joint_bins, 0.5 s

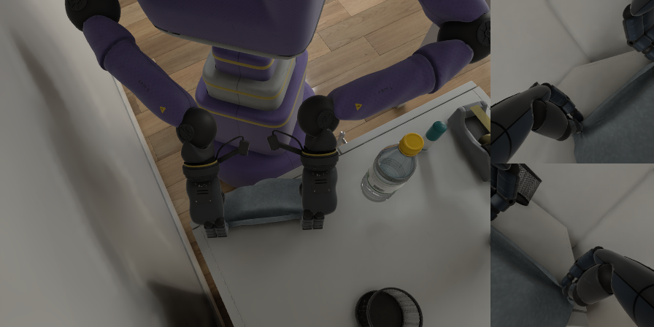R joints 69 -13 -90 49 17 -47 68, 598 151 821, 24 8 -97, 90 35 25, 0, tips 17 33 105, 26 40 105, 7 40 105. L joints 37 51 -55 111 3 -73 80, 530 312 824, 23 8 -97, -90 -35 -24, 0, tips 17 -32 106, 26 -43 107, 7 -43 107. Torso joints 326. Camera 711 299 1516, -34 -19 -92, -32 94 -8

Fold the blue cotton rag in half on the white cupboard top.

130 122 130 115 133 134 122 0 125 113 138 128 140 136 128 137 132 131 127 129 123 131 131 125 0 126 144 139 128 114 137 128 118 131 128
